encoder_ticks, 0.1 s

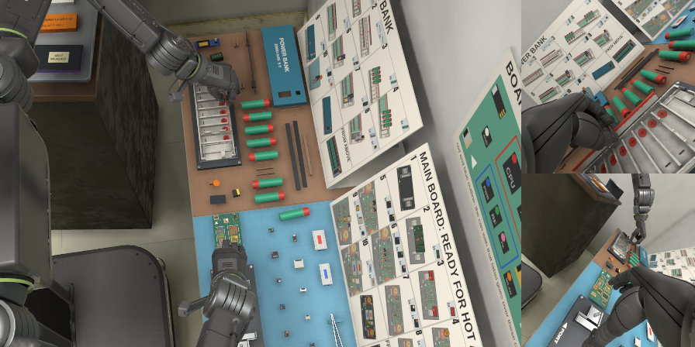R joints 98 52 -117 119 102 -35 -30, 409 -101 935, 0 0 -100, 9 100 0, 81, tips 13 -10 103, 18 89 104, 3 90 105, -11 90 102, -24 88 86. L joints 91 79 -118 123 34 -42 67, 468 307 905, 8 -1 -100, -99 10 -8, 0, tips 13 -33 105, 20 -45 105, 5 -44 105, -8 -35 52, -18 -34 47. Torso joints 745. Base. Camera 417 -417 2140, 7 39 -92, 99 -16 1
3157,2643,713,3406,3206,1652,1709,81,13,-10,103,18,89,104,3,90,105,-11,90,102,-24,88,86,3082,2943,708,3445,2429,1575,2809,0,13,-33,105,20,-45,105,5,-44,105,-8,-35,52,-18,-34,47,745,0,0,2048

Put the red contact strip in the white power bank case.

3157,2643,713,3406,3206,1652,1709,81,13,-10,103,18,89,104,3,90,105,-11,90,102,-24,88,86,3082,2941,708,3448,2428,1565,2808,0,12,-37,104,20,-43,105,5,-42,105,-8,-35,51,-18,-34,46,745,0,0,2048
